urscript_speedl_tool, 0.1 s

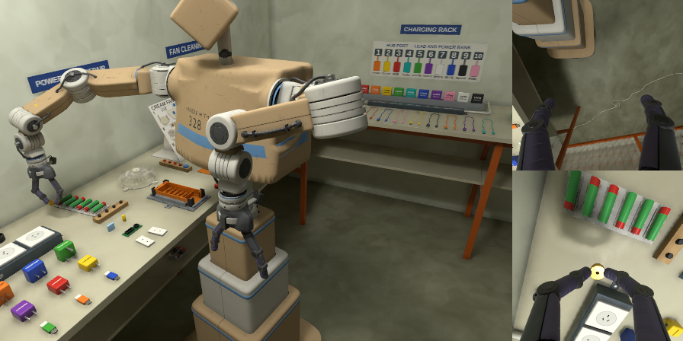R -763 646 1083, 0 100 0, 99 0 -10, 17, tips 0 -17 145, 0 16 145. L -63 538 620, 0 100 0, 78 0 -63, 126, tips 0 75 146, 0 -74 147. Base. Camera 1587, -2 46 89, 100 4 0

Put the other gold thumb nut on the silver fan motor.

speedl(in_tool([0.014, -0.021, -0.158, 0.01, -0.01, -1.17]), a=5) # right
rq_move(250) # right
set_thumb([0.000, 0.000, 0.000]) # right
set_index([0.000, 0.000, 0.000]) # right
speedl(in_tool([0.000, 0.000, 0.000, 0.00, 0.00, 0.00]), a=5) # left
rq_move(0) # left
set_thumb([0.000, 0.000, 0.000]) # left
set_index([0.000, 0.000, 0.000]) # left
set_base([0.000, 0.000, 0.00])
